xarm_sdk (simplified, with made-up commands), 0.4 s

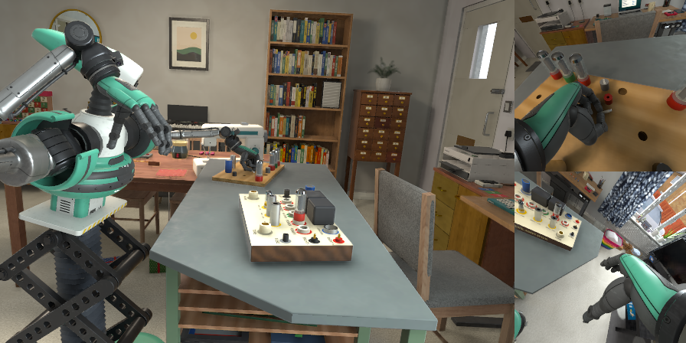R 343 -327 287, 1 0 -100, 100 0 1, 96, tips 15 -12 123, 21 106 124, 4 106 125, -13 107 122, -28 104 102. L 435 615 12, 24 -39 -89, -85 -53 0, 0, tips 18 -37 106, 20 -53 108, 6 -44 66, -10 -42 59, -22 -40 54. Base. Camera 684 -1038 433, -13 96 -24, 99 15 5
right.set_servo_cartesian([342.8, -327.4, 287.3, 179.6, 0.1, 90.0])
right.set_gripper_position(850)
right.move_thumb(14.9, -12.0, 123.1)
right.move_index(21.1, 105.6, 124.2)
right.move_middle(3.9, 106.3, 125.3)
right.move_ring(-12.5, 106.7, 121.6)
right.move_little(-28.2, 104.4, 102.2)
left.set_servo_cartesian([435.0, 615.0, 12.2, 179.8, -27.0, -57.7])
left.set_gripper_position(0)
left.move_thumb(17.8, -36.8, 105.7)
left.move_index(19.6, -52.8, 107.6)
left.move_middle(6.0, -44.3, 66.1)
left.move_ring(-9.7, -41.8, 59.0)
left.move_little(-21.5, -40.2, 53.8)
base.move(0.0, 0.0, 0.0)

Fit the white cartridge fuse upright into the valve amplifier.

right.set_servo_cartesian([342.8, -327.5, 287.4, 179.6, 0.1, 90.0])
left.set_servo_cartesian([435.0, 615.3, 24.2, 179.9, -27.1, -57.8])
left.move_thumb(17.8, -37.8, 104.7)
left.move_index(19.9, -50.1, 106.0)
left.move_middle(6.0, -44.3, 67.1)
left.move_ring(-9.7, -41.8, 60.0)
left.move_little(-21.5, -40.2, 54.8)
